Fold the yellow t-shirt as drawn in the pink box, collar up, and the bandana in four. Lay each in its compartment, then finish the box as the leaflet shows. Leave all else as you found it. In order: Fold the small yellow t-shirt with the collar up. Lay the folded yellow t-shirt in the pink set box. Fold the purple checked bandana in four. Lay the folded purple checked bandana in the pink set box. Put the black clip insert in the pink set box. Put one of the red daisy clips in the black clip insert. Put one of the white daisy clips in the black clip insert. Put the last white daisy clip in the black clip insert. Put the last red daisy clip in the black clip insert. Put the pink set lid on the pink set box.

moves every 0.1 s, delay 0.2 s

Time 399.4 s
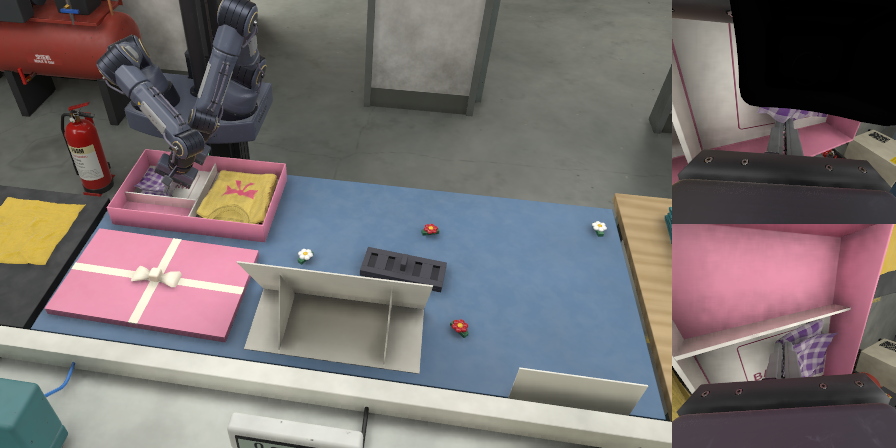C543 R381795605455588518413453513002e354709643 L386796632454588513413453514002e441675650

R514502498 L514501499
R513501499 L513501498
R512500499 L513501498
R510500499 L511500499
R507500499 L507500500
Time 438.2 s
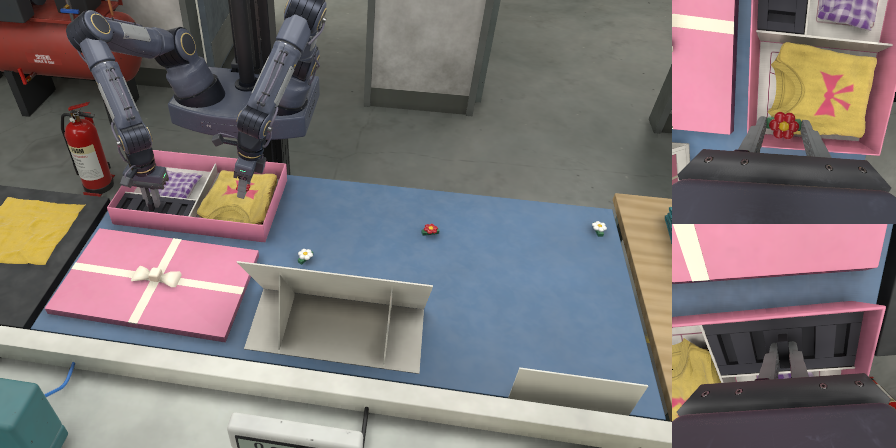C543 R376790584500600500401500516014e344681636 L444770577478598503516500599049e489662626

R500503501
R500502501
R500502501
R500503501
R500503501
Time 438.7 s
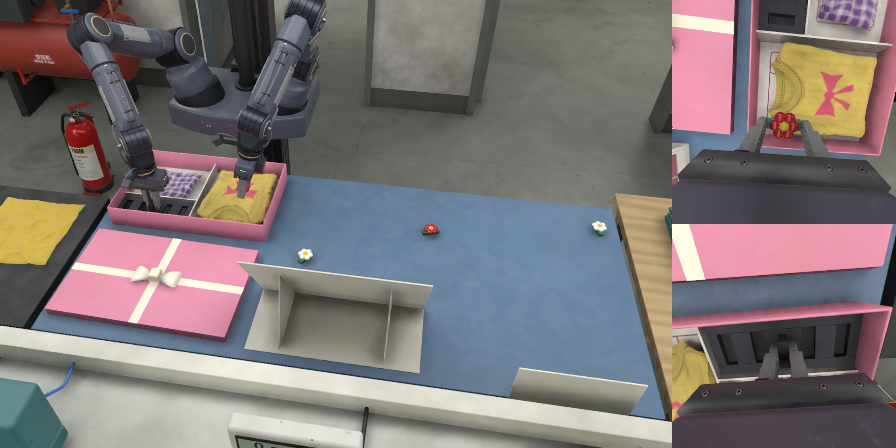C543 R376792584500600500401500516014e344682635 L444770577478598503516500599049e489662626

R500503501
R500502501
R501502501
R500499501
hold
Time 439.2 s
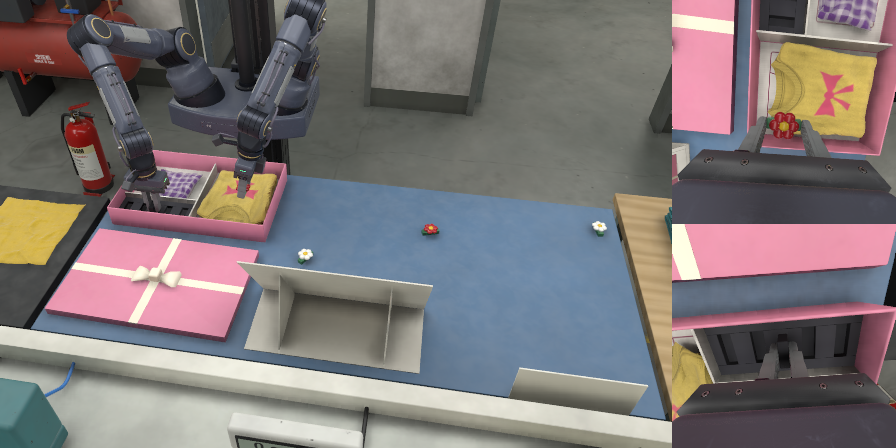C543 R376793584500600500401500516014e344683635 L444770577478598503516500599049e489662626

hold
hold
hold
hold
R501499500500500500517
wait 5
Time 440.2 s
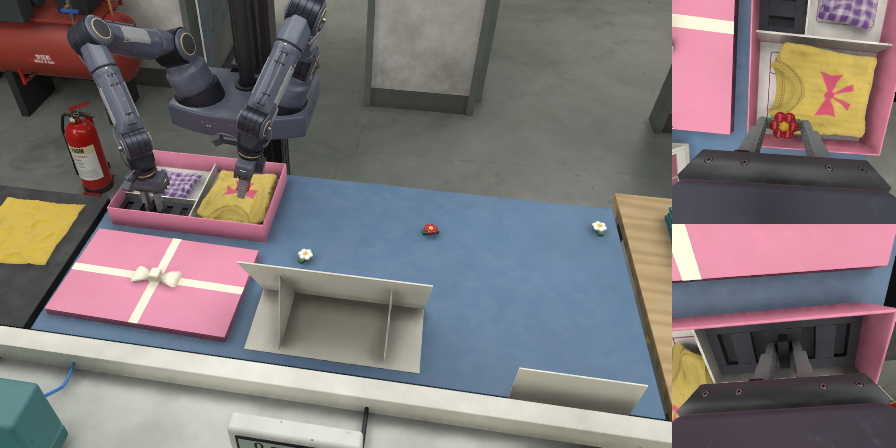C543 R376793584500600500401500516030e344683634 L444770577478598503516500599049e489662626

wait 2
R500492501
R500484501 L498499501
R500475502 L496499501
R500471502500501500503 L493499501
R499470502 L491499501
R498472502500500500505 L487500502
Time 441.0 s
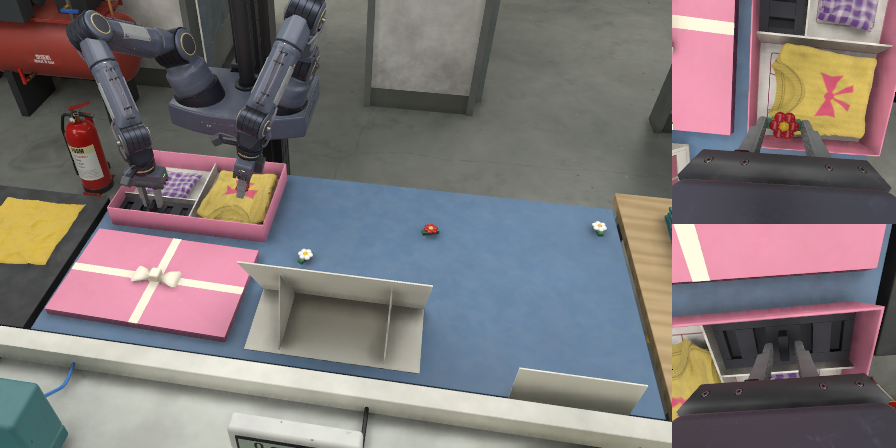C543 R376788584500600500401500516031e344680637 L443770577478598503516500599049e488662626

R493474505 L482500503
R486477508500499500510 L478501503
R478479512 L473501503
R472481514500498500506 L469502503
R468483516 L465502504
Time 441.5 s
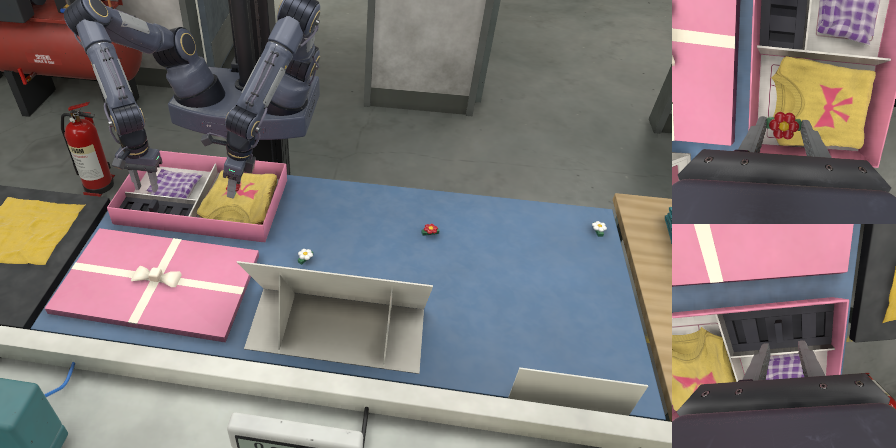C543 R373774586500600500401500516041e342673644 L436770578479598503516500599049e484663625

R467485517500498500505 L464503504500500501500
R468486517500498500500 L465504504
R470488516500498501505 L466505504
R473490515500497501500 L466507504
R474491515500497500504 L465509503
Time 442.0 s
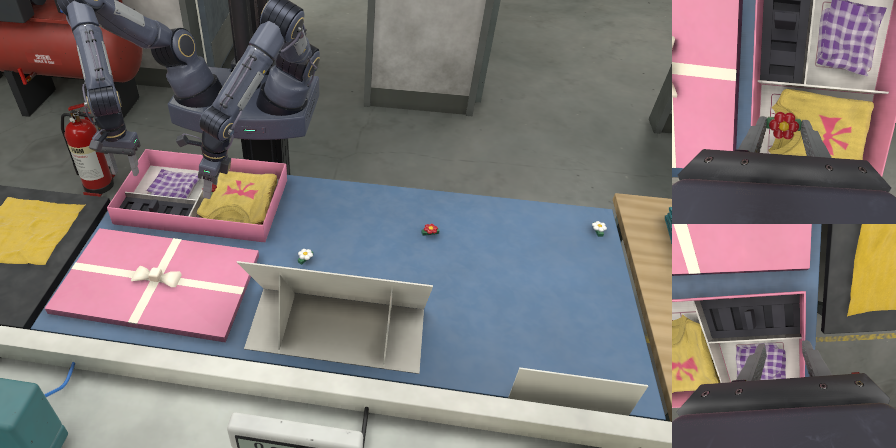C543 R357766593500600500401500513052e335666657 L418772579478597504516500599049e473666622

R475492514500497500500 L466513503
R475493513500498500503 L469515503
R476495513500498500500 L477518503
R479497512 L486518502
R484498510 L493519501
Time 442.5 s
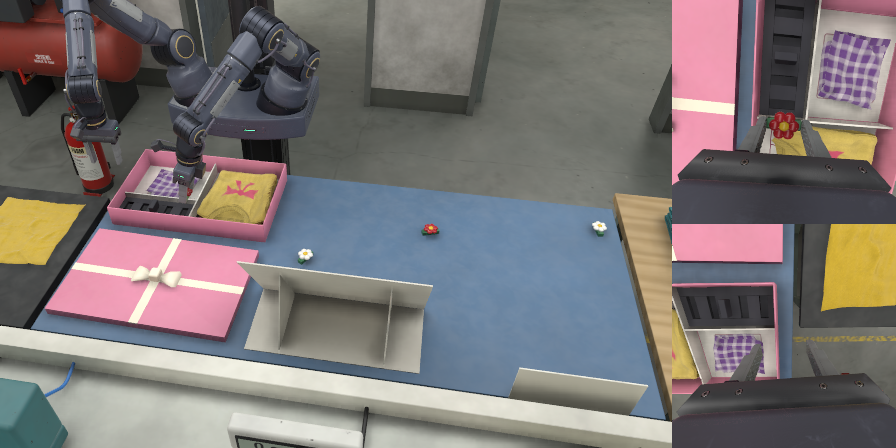C543 R343762600500600499400500508064e332663667 L401778581478598504516500599049e460672619

R489499507 L498516501
R495499504 L501510501
hold
L501499501
R501499501
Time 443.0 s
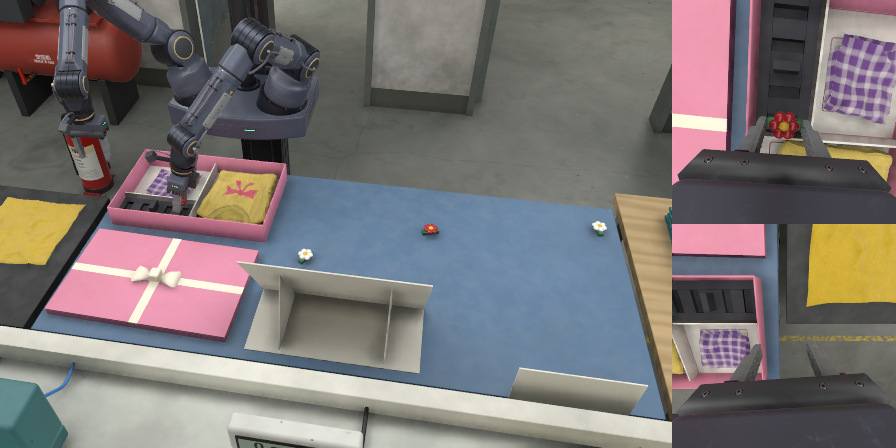C543 R335761604500600499400500508064e330662672 L396786581478597503516500599049e456677616

hold
hold
R502499501
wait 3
L501501501
L501503500
L502505499
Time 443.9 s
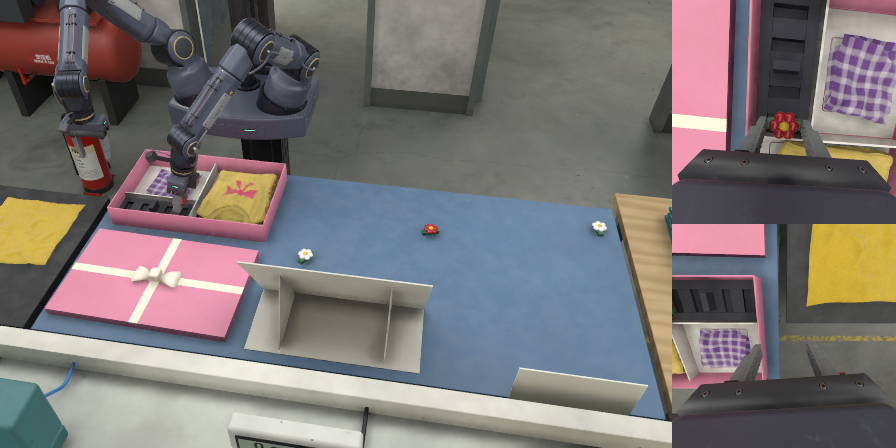C543 R335761604500600499400500508064e330662672 L396786581478597504516500599049e455677617

L502505499
L502505499
L501504500
L501505500
L501505500
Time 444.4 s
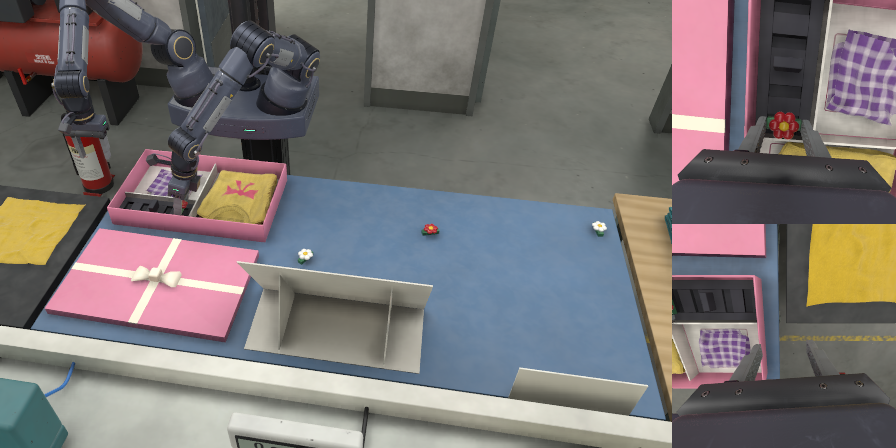C543 R335761604500600499400500508064e330662672 L397789580478597504516500599049e455679615

L501505500
L501504501
L501504501
L501503501
L501503501
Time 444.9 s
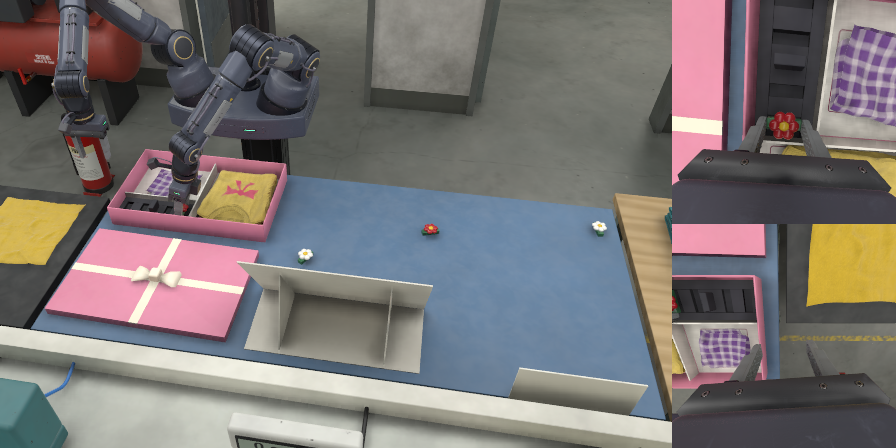C543 R335761604500600499400500508064e330662672 L397792580478597504516500599049e455681615

L501502501
L501502501
L501502500
L501503500
L501503501
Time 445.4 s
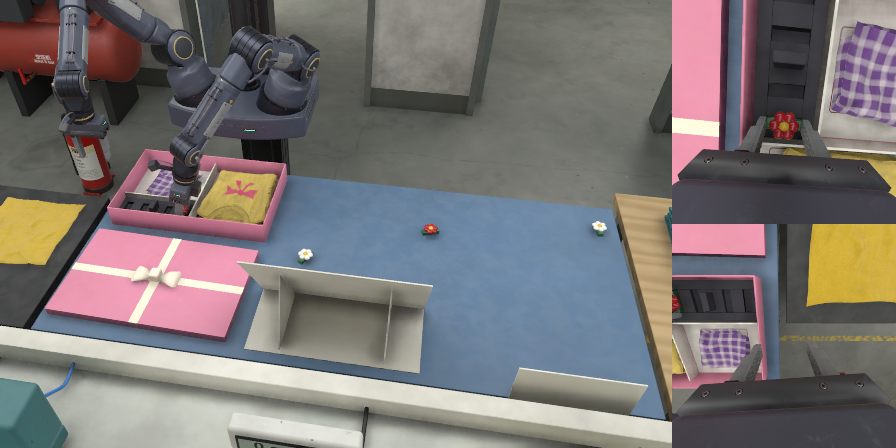C543 R335761604500600499400500508064e330662672 L397793580478597504516500599049e454682614

L501502501
L501499501
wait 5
L501499501500500500510
L501499501500500500506
hold
hold
hold
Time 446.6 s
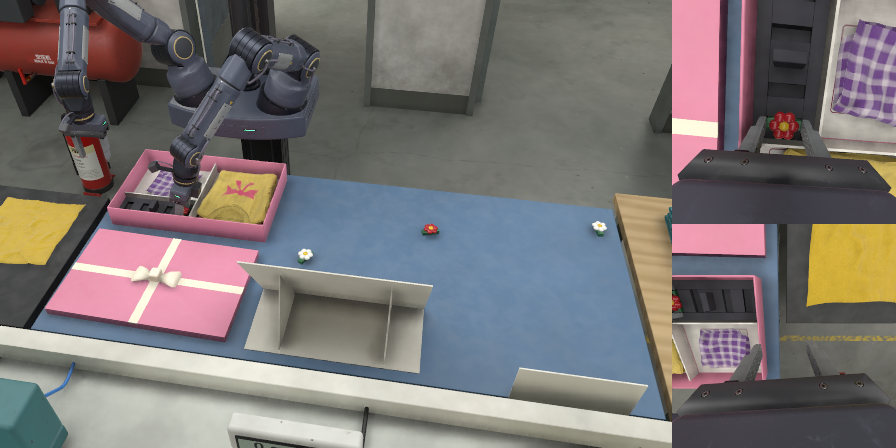C543 R335761604500600499400500508064e330662672 L397794580478597504516500599049e454682614

hold
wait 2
L501491501
L501482501
L503472500
L506468500500500499500
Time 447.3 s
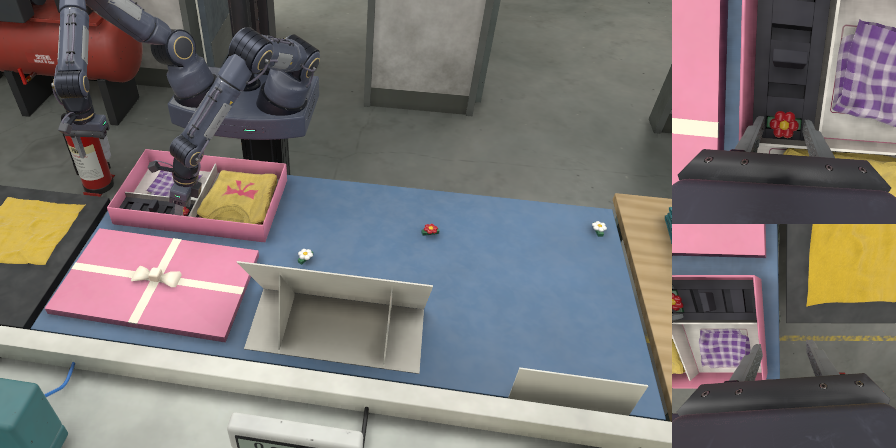C543 R335761604500600499400500508064e330662672 L397793580478597504516500599055e454682614

L511467498
L517470497500501498500
L527474493500503497500
L534479491499504497503
L538487489498504497500
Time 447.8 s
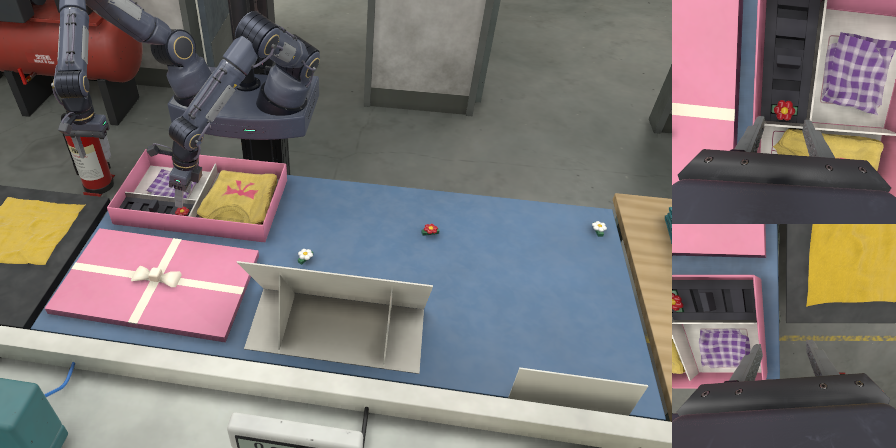C543 R335761604500600499400500508064e330662672 L401778579479598503517500599055e460673619

L538494488498505497500
L537498487499505497500
L535499487499506497504
L536500486499506497500
L537500485499506497500
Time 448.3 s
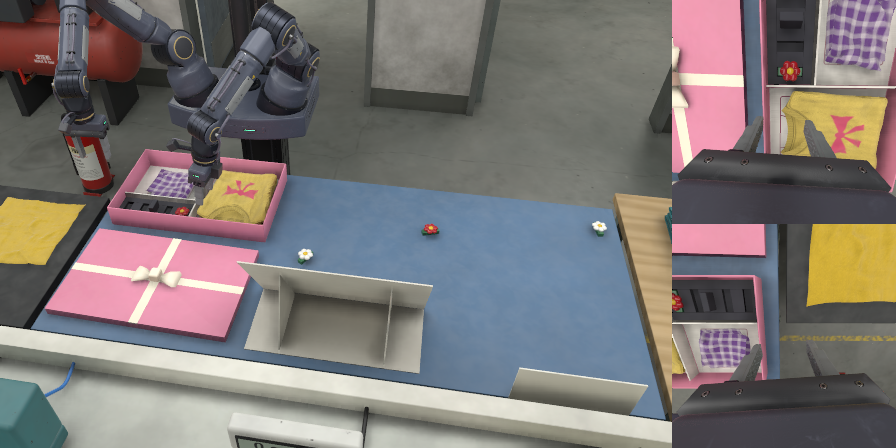C543 R336761604500600499400500508064e330662672 L418772573485599503525501597058e470669620

L538500484498506497500
L538501484498507497500
L537501484499507498500
L537501483499507498503
L538501483499507498500
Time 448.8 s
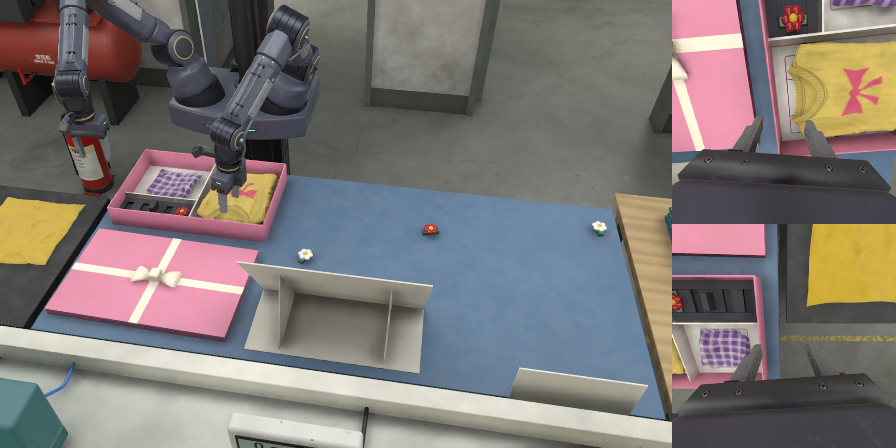C543 R336761604500600499400500508064e330662672 L437773565490599502536502593059e479670618

L537501483499508497504
L537502484499507497500
L536502484499507498500
L535502484499506498500
L535502484499506498500
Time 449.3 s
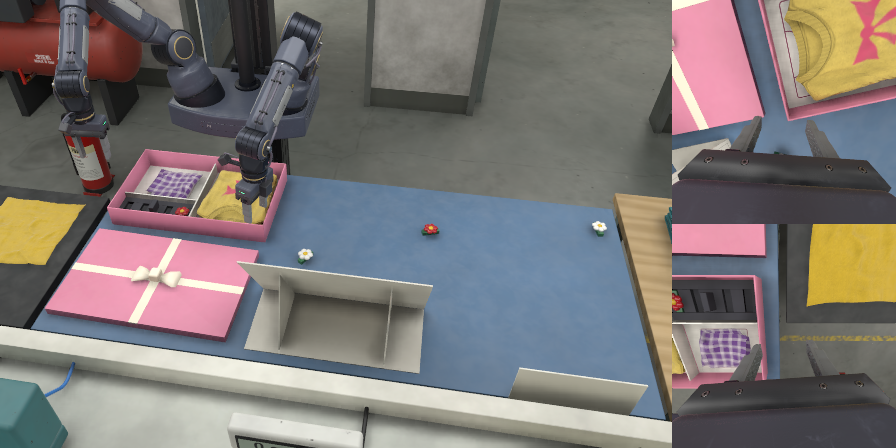C543 R336761604500600499400500508064e330662672 L456774556494600501548501588063e487673616

L534504485499506498500
L533506486499505498500
L532511486499505498500
L532516486499504499500
L530521487500504499500
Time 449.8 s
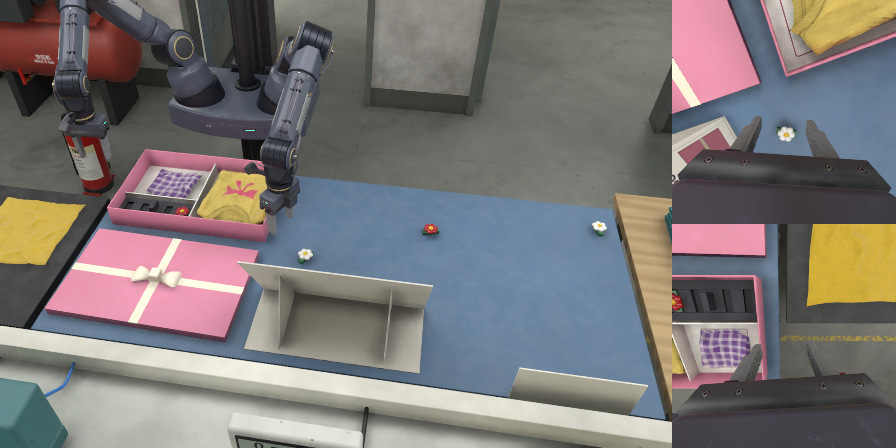C543 R336761604500600499400500508064e330662672 L473776548498600501557501582063e494678613

L528522488500504499500
L522518491500504499500
L516513494499502499500
L509506497
hold
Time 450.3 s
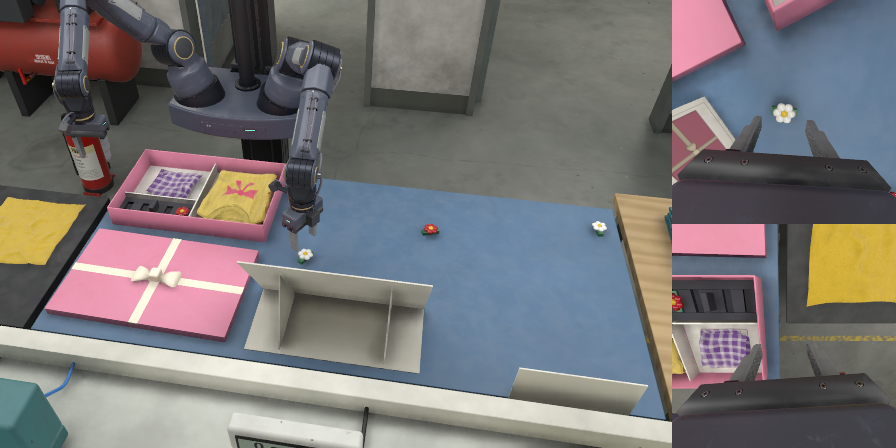C543 R336761604500600499400500508064e330662672 L488786541499600501563500578063e499689609

hold
hold
hold
L498502502500501500500
L496505502500501500497
L494509503500501500500
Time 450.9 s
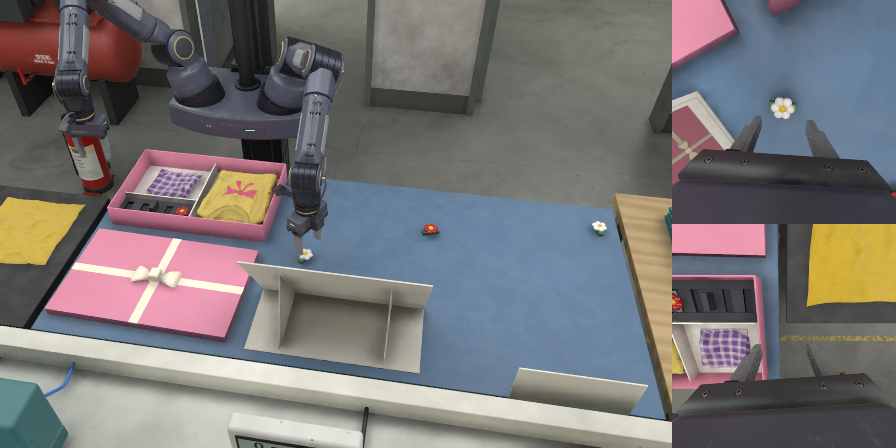C543 R336761604500600499400500508064e330662672 L490787540500600500563500578063e500690608

L494511503
L496513504500501500500
L498514503
L500514501
L500513500
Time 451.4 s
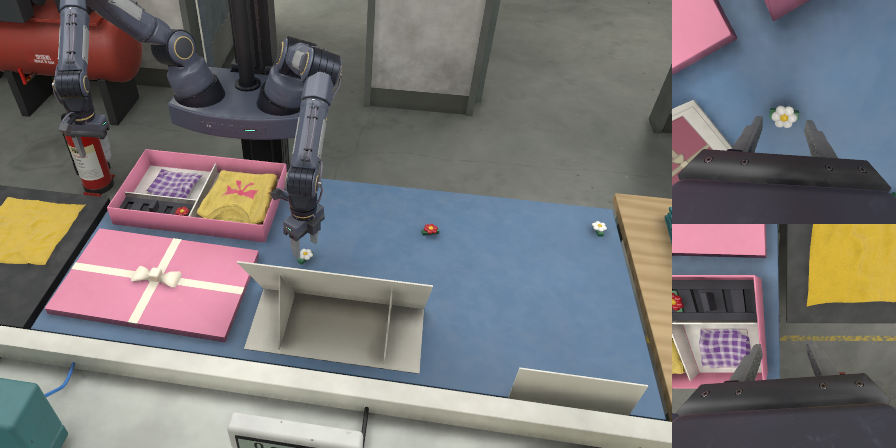C543 R336761604500600499400500508064e330662672 L488792541500600500564500577060e499692607

L500511501
L500508501
L500504501
L500501501
hold
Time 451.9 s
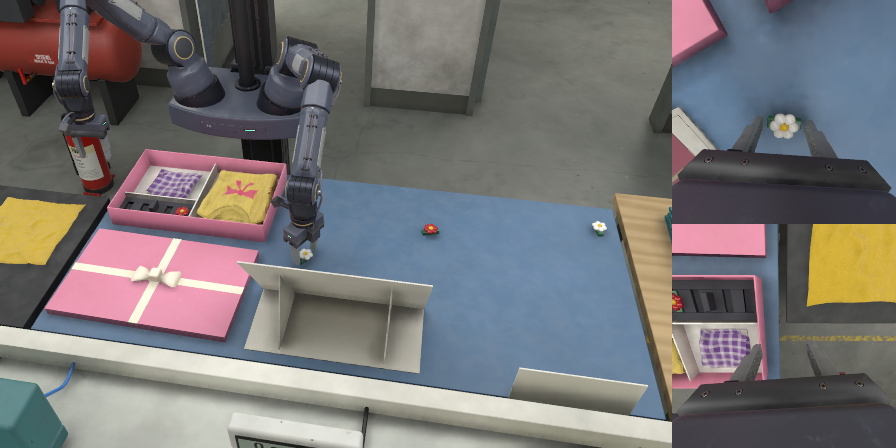C543 R336761604500600499400500508064e330662672 L487799541500600500564500576060e498696605

hold
L500499501499500500495
hold
L500499501500500500500
hold
hold
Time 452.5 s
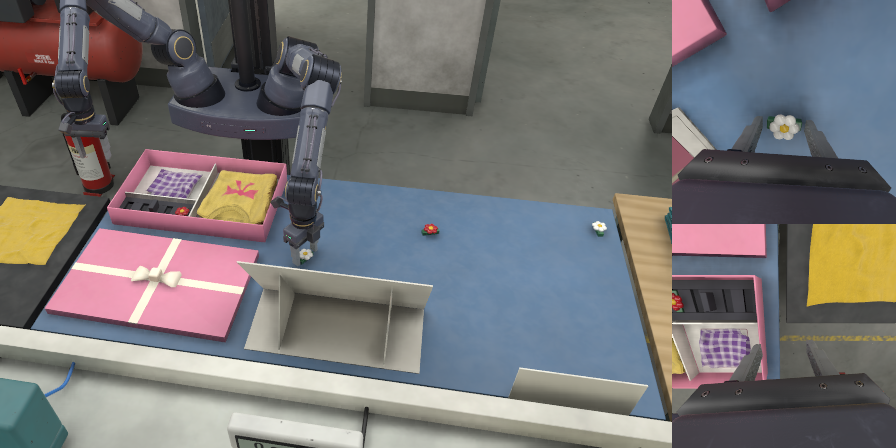C543 R336761604500600499400500508064e330662672 L487799541500600500564500576060e498696606

L500499501500500500495
hold
L501499501500500500495
hold
L500499501500500500495
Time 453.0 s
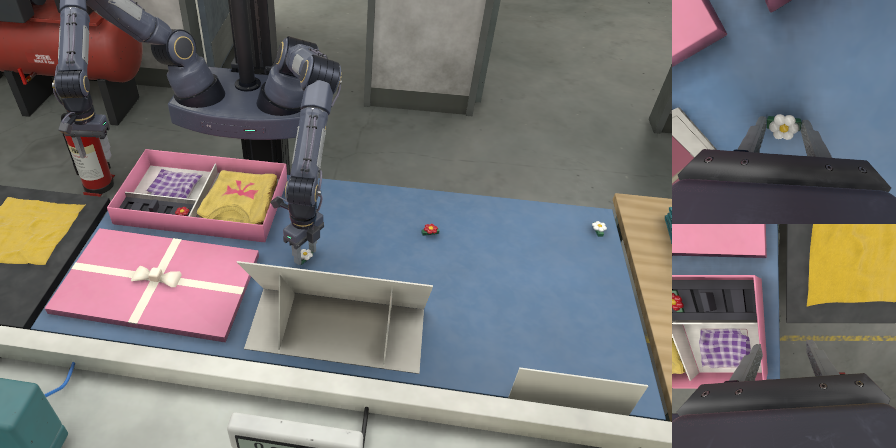C543 R336761604500600499400500508064e330662672 L487799541500600500564500576050e498696605

hold
L500500501
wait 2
L500491502
L499481502
L497469503499499500500
L495464504500498500500
